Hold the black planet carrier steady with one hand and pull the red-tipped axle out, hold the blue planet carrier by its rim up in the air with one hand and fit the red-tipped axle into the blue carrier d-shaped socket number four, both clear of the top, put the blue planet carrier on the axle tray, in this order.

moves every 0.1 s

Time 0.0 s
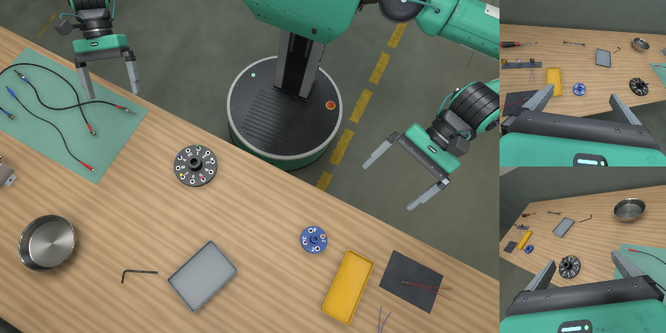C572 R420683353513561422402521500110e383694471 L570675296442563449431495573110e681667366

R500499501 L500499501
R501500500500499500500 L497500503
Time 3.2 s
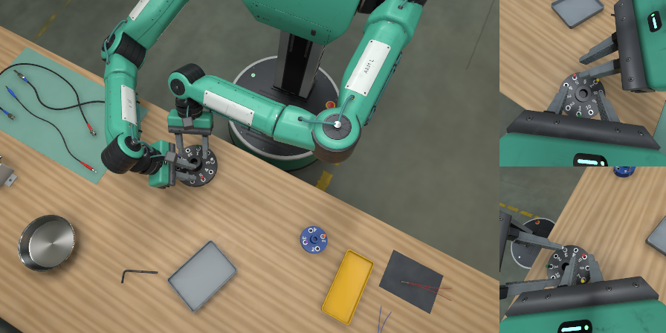C572 R462727319560580505507500400022e410708404 L460727333495582443400501509056e546671324

hold
hold
hold
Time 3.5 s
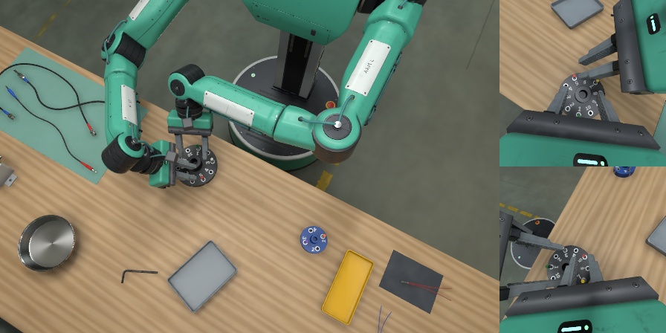C572 R462727319560580504507500400022e410708404 L459727333495582443400501509056e546671324

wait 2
R502498501 L502498501
L503498501
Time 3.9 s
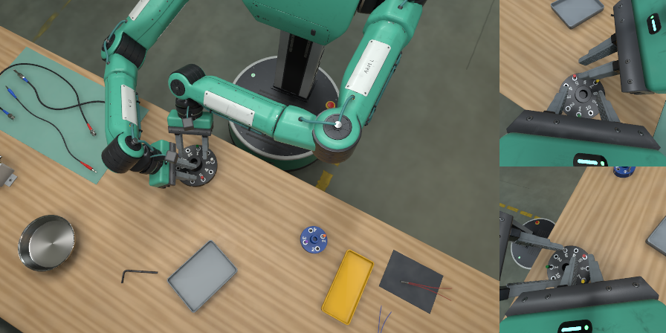C572 R462727319560580504507500400022e410708404 L460727333495582443400501509056e546671324

R502498501
hold
hold
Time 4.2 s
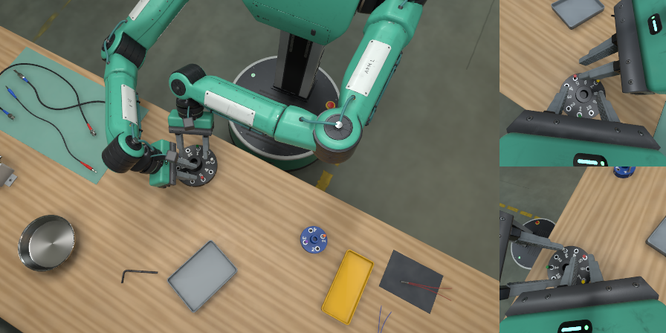C572 R463726319560580504507500400022e410708404 L460727333495582443400501509056e547671324

R503503501500500501500 L498504501
R505508500 L496511500500500501500
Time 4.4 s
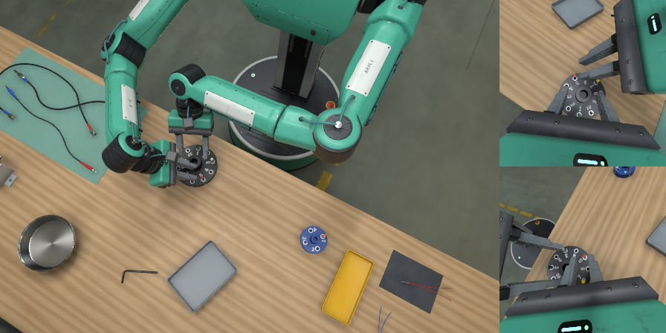C572 R463727319560580504507500400022e410709404 L460727333495582443400500509056e546672324

R508517501 L497522498
R511524501 L500530496
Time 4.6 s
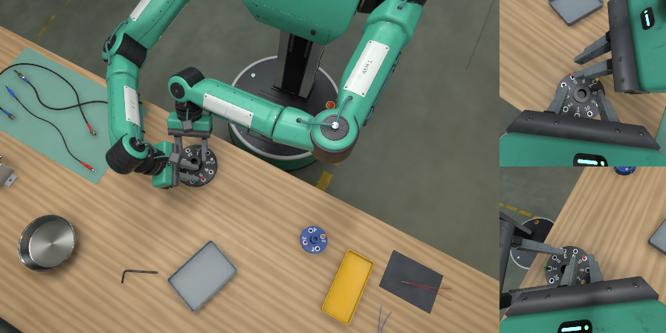C572 R464729319560580504507500400022e411710404 L459730333495582443400500509056e546674325

R512526501 L501526497
R510521501 L501516498500500500460
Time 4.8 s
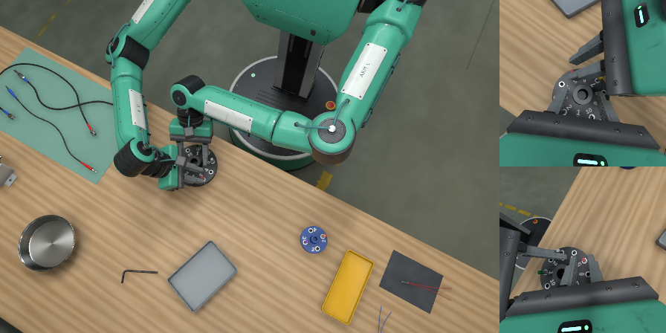C572 R466736319560580505507500400022e412713405 L458738332495582443400500509056e546678325

R506512502 L501506500500500500460
R503504501 L501501501500500500460
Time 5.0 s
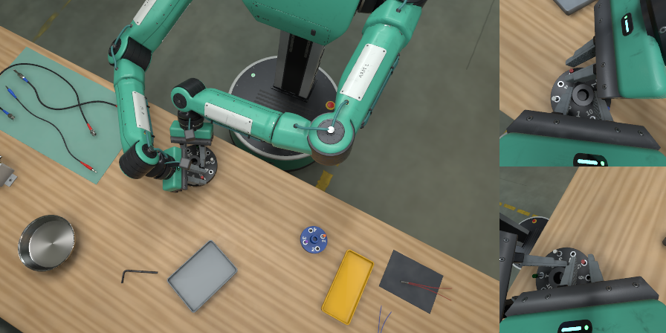C572 R468739320560580505507500400022e413714406 L458740331495582443400500509039e546679325

L501499501500500500490
L501499501500500500490
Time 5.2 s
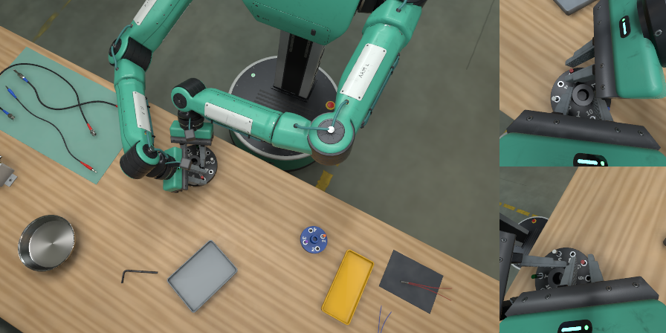C572 R468740320560580504507500400022e413714406 L458740331495582443400500509039e546679325

R501499501500500500479 L501499501500500500490
hold
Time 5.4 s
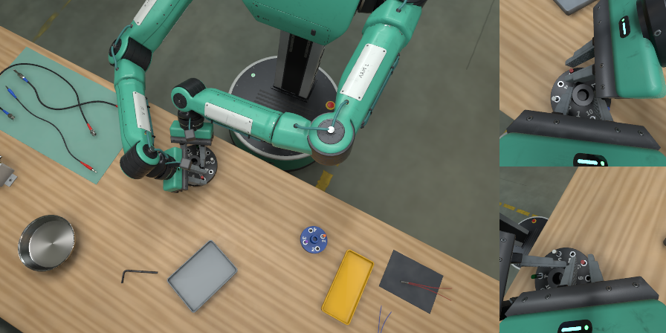C572 R468740320560580504507500400020e413714406 L458740331495582443400500509039e546679325

hold
hold
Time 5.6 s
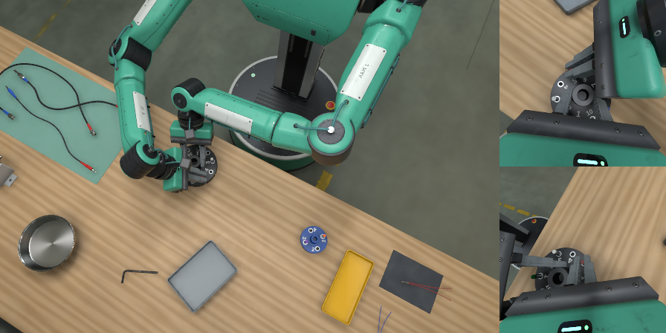C572 R468740320560580504507500400007e413714406 L458740331495582443400500509039e546679325

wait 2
R501496501
R501493501
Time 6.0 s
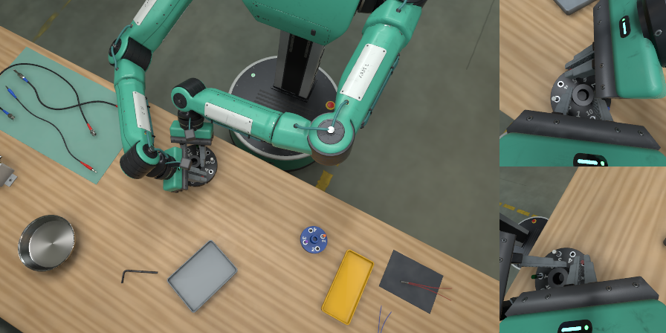C572 R468739320560580504507500400007e413714406 L458740331495582443400500509039e546679325

R501488500
R501484500
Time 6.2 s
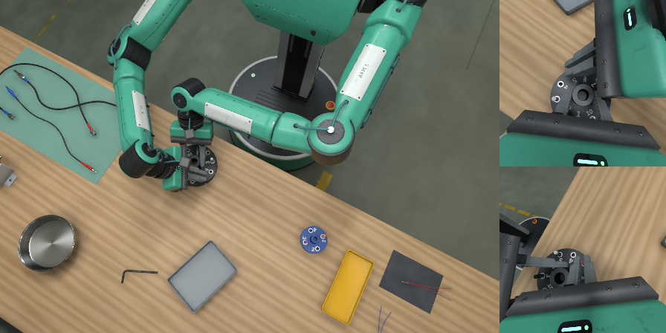C572 R468737320560580505507500400007e412714405 L458740331495582443400500509039e546679325

R501480501
R501480501
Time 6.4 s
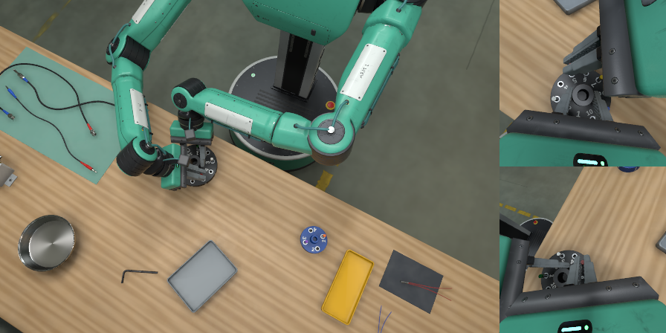C572 R468733320560580504507500400007e412712405 L458740331495582443400500509039e546679325

R501486501
hold
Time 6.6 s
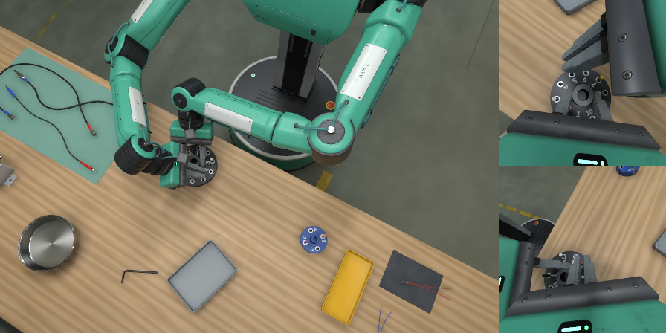C572 R468731320560580504507500400007e411711404 L458740331495582443400500509039e546679325

hold
hold
R500492499 L502499500500500500517
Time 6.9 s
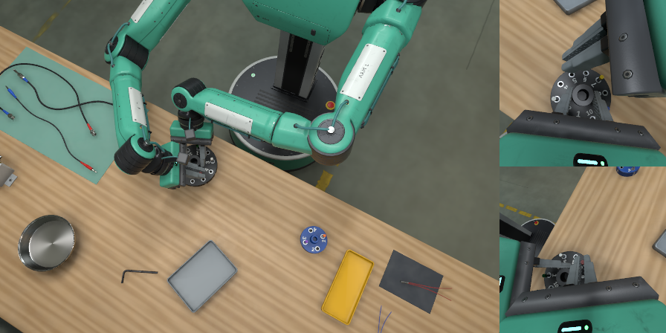C572 R468731320560580504507500400007e411711404 L458740331495582443400500509039e546679325

R499485498
R497484495
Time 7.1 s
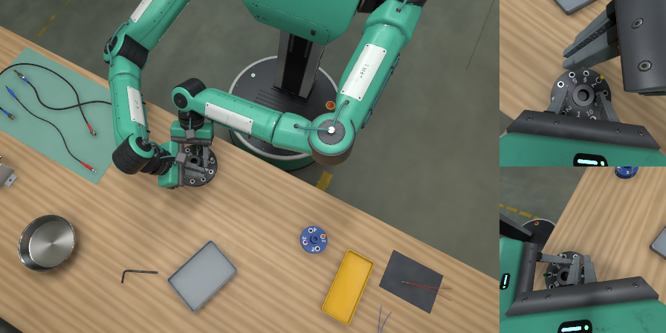C572 R467728319560580504507500400007e411709403 L458740331494582443400499509056e546679325

R495489493 L501497501
R493491491 L501487501
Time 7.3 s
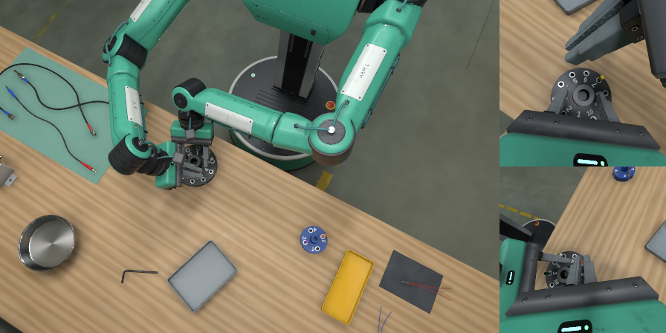C572 R466725318560580505507500400007e412707402 L459740331495582443400500509056e546679325

R492491491 L501474501
R492491491499501500500 L501459501
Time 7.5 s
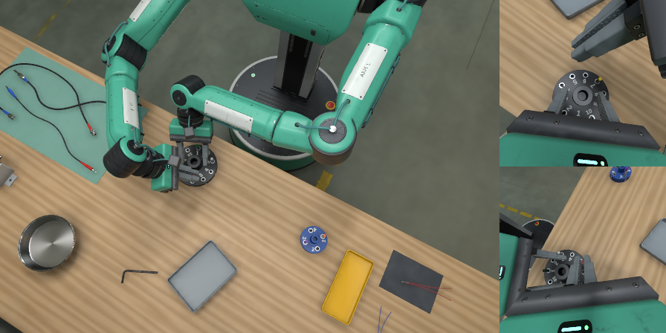C572 R465724316560580505507500400007e412706400 L458737331495582443400500509056e546676325

R493491491 L502451500
R493492491500501501500 L506456497500503500500
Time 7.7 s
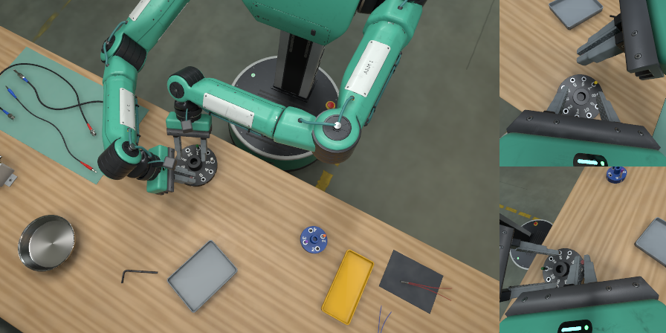C572 R462722313560580504507499400007e412704399 L459725331494582443400500509056e546671324

R493492491 L512469493499507501539e518479492
R493492491500501500500 L522484485498512502500
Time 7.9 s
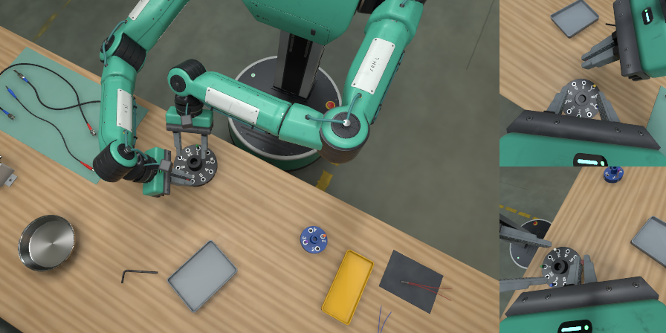C572 R460721311559580504506500400007e413702398 L461718330491582443401499514060e550666322

R493491491 L530494479498516503500
R495492491500501500500 L536500477498518503500
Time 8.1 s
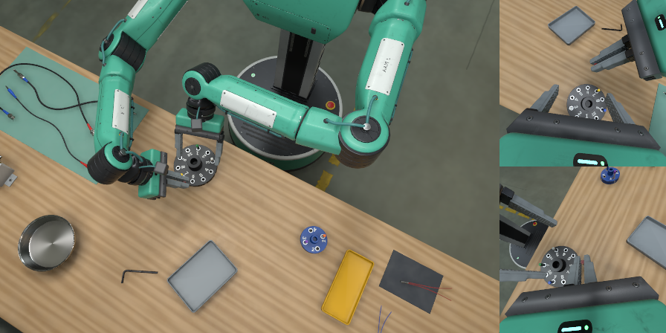C572 R459719309560580503505500400007e413700397 L466717325483581443403497525095e561664318

R497491490 L536499477498519503500
R498492491 L535499478497519503500
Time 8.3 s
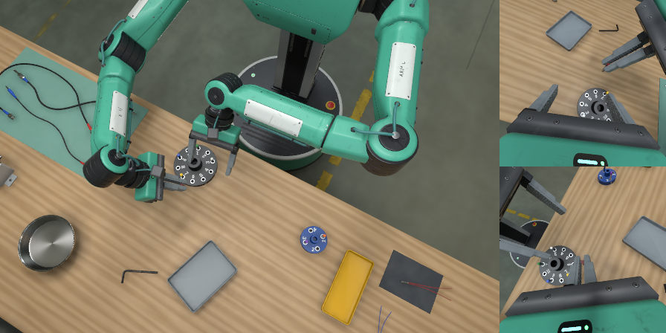C572 R458717307560580503505500400007e414698395 L474717320473579445408496538095e574664315

R499492491500501501500 L535499478497519504500
R499492491 L535499479498519504500
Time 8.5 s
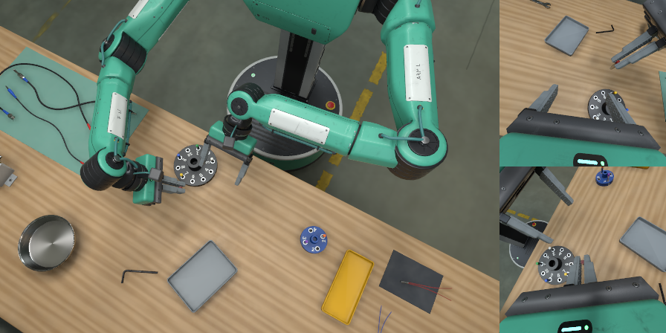C572 R457716305560580503505500400007e415696393 L481716315464577447414494551095e588665313

R499492491499501500500 L535499479498519503500e569502503
R500493491e509495490 L535500479498519503500e566500508
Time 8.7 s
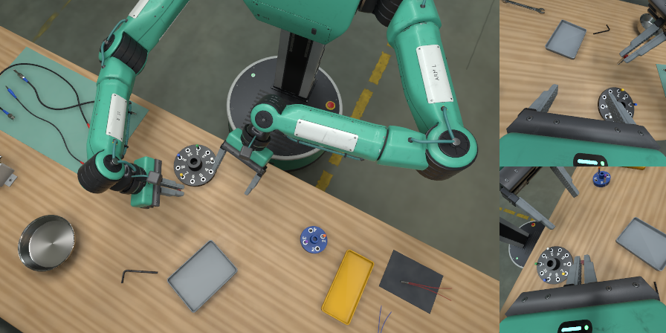C572 R457715303559580502504500400007e416694392 L488716311455575452422493563095e603665313

R499492491500501500500e510494489 L535500479497519503500e564500513
R500492491 L535499479497519504500
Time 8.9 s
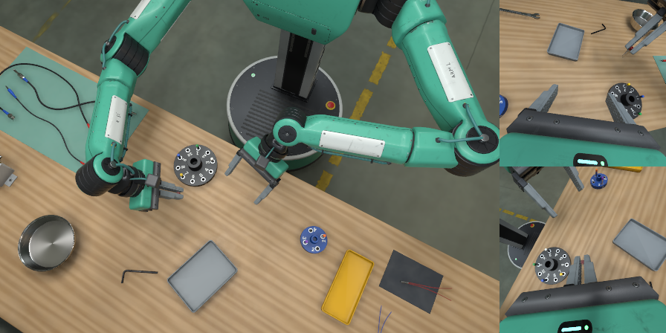C572 R457713301560580502503500400007e418693390 L495716306447573457432493573095e617665316

R501492491 L535498479498519504500
R503493492 L536499480498520503500
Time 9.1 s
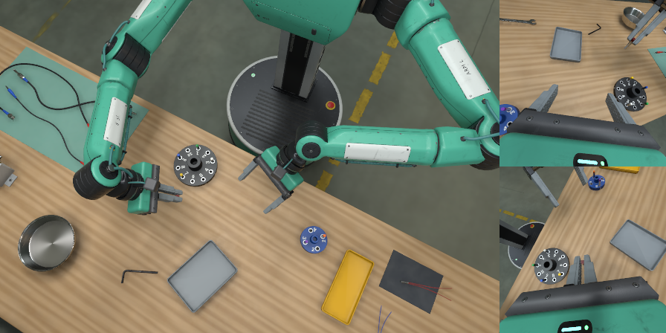C572 R457712298560580502503500400007e419691388 L503716301439570464443492582095e629665320

R504493492499501500500 L536499480498520503500
R505495494e507496495 L535499481498519503500e536492520
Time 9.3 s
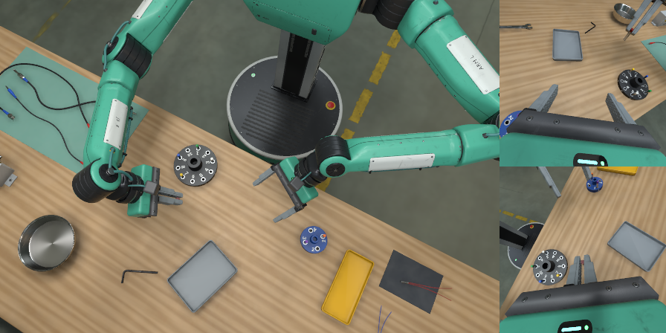C572 R458710296560580502503500400007e421690386 L510716297433568472456493589095e639665324

R505498497 L533498481497519504500
R505499499 L532497482497519504500
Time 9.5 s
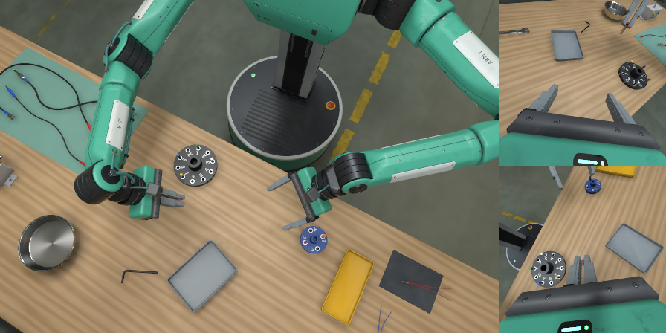C572 R459710295560580501502500400007e422689385 L518716292428566480468494595095e646663329

R505499500e505499497 L532499483498518503500e521521514
R506499501 L533502483498519503500
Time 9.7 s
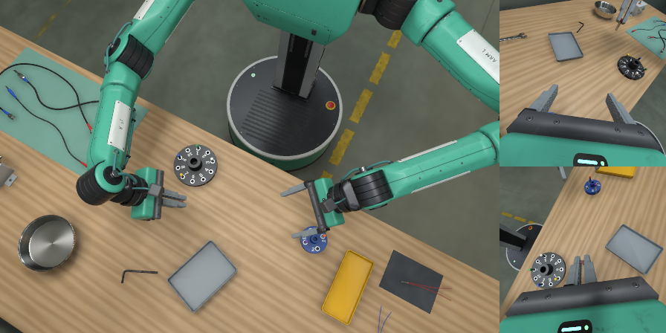C572 R460710295560580501502500400007e422689385 L523716289425564486477494597095e651667332

R506500501 L535507483497520504500
R506500501 L535515482497520504500
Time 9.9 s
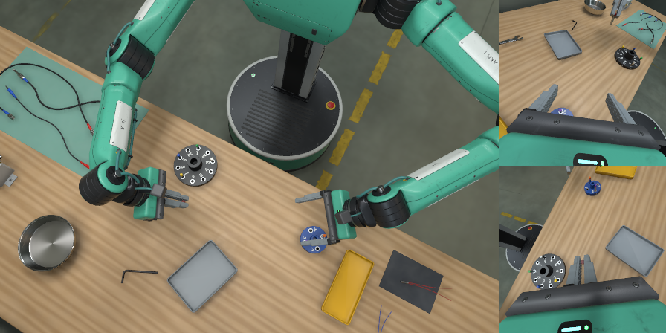C572 R461710295559580501502500400007e423690385 L532717284421562498494496600095e654672334

R505500502 L534524483497519504500
R505500502 L527529487497515503500
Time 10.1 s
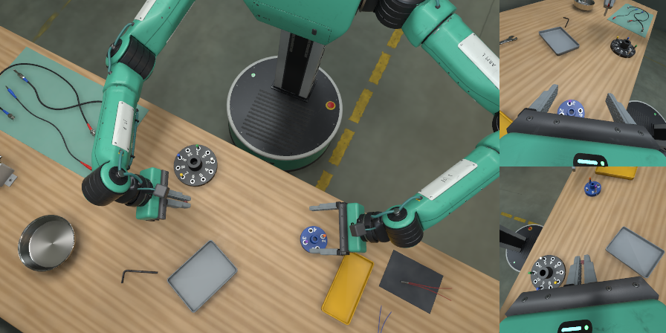C572 R463710295559580501502500400007e423690384 L540723279420560508508498600095e655676335

R506500501 L517531492498510502500
R505499501 L507524497499505501500
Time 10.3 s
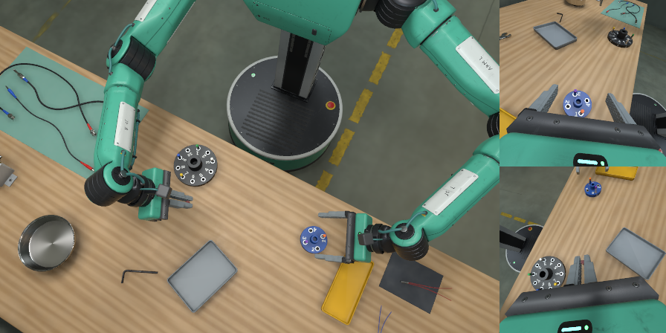C572 R463711295559580501502500400007e423690384 L543728277420559512514499599095e654680335

L502516500
R501499502 L500506502
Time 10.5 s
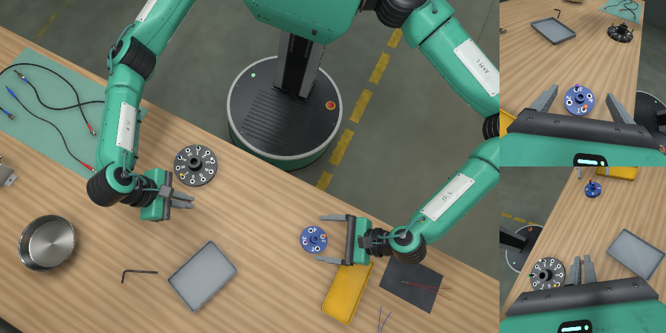C572 R465711295559580501502500400007e424690384 L544733277420558514517500599095e653682335

L500501502
hold
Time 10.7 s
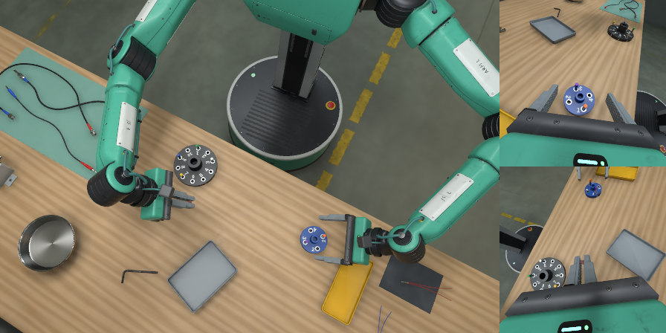C572 R465711295560580501502500400007e424690384 L544734277420558514517500599095e653682335

hold
L499499501
hold
R499499502
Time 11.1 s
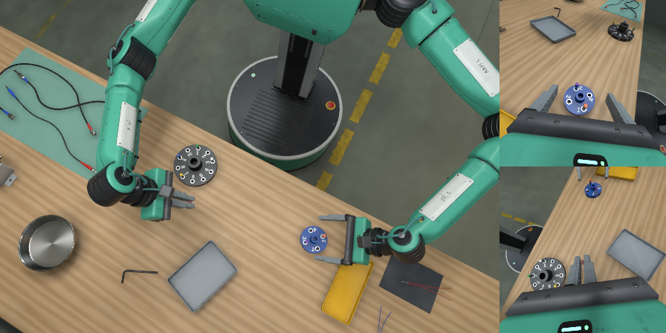C572 R465711295560580501502500400007e424690384 L544734277420558514517500599095e653682335

R498499502 L498498502
R498499502 L497498502
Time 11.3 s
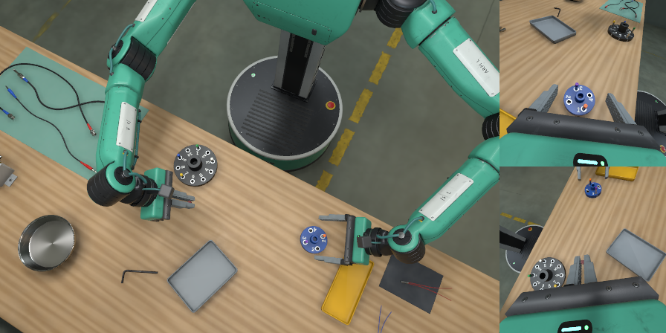C572 R465711295559580501502500400007e423690384 L544734277420558514517500599095e653682335

hold
R499499502 L499499501
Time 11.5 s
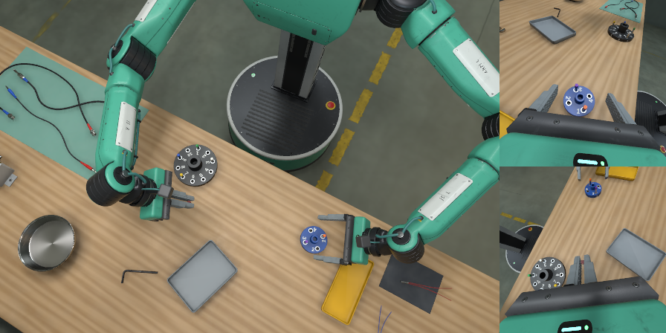C572 R464711295560580501502500400007e423690384 L544734277420558514517500599095e653682335

hold
hold
L499501501
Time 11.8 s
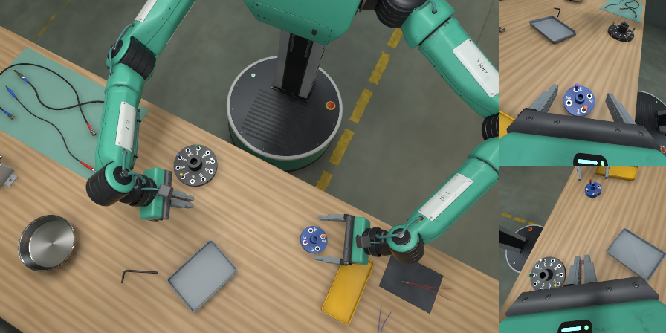C572 R464711295560580501502500400007e423690384 L544734277420558514517500599095e653682334

L498504500
L496511500
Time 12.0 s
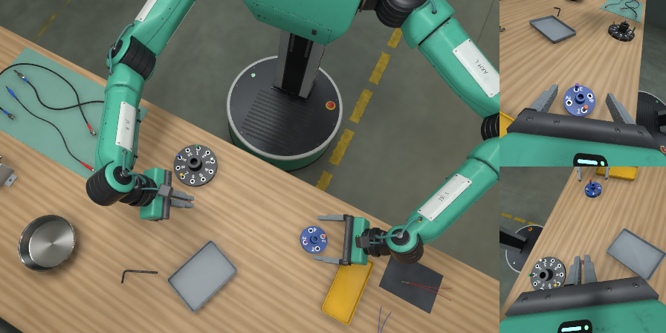C572 R464711295560580501502500400007e423690384 L543735277420558514517500599095e652682334

L495518501
L495520502
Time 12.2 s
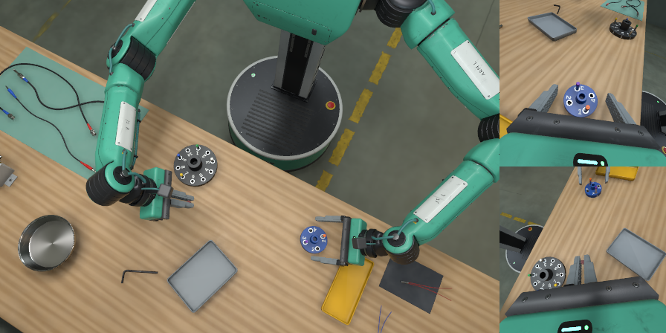C572 R464711295560580501502500400007e423690384 L542739277420558514517500599095e651684334

L496517502
L497510502
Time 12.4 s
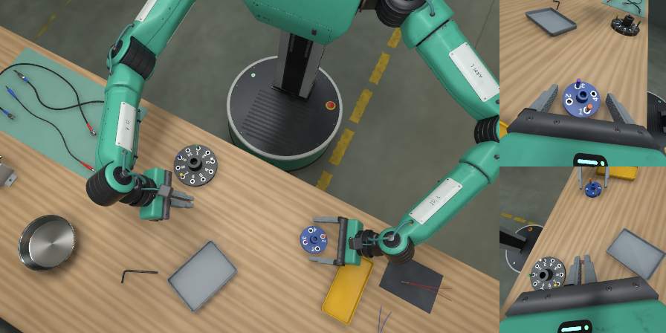C572 R464711295560580501502500400007e423690384 L542743277420558514517500599095e650686333

L498504501499500499500
hold
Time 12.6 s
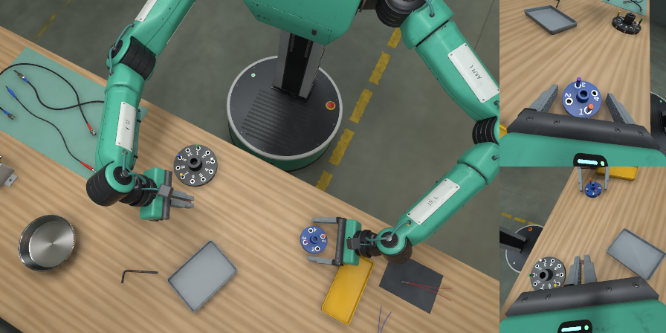C572 R464711295560580501502500400007e423690384 L541744277420558514517500599095e650686333

hold
L500498501500500500460
